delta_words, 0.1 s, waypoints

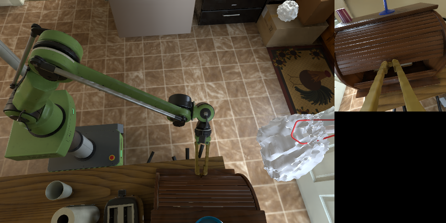R 153 860 117, -1 54 -84, -100 -1 1, 13. Camera 1035, 1 91 42, 100 -1 0

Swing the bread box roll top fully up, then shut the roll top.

R right 1 down 48 away 16 tipnear 5 close 4
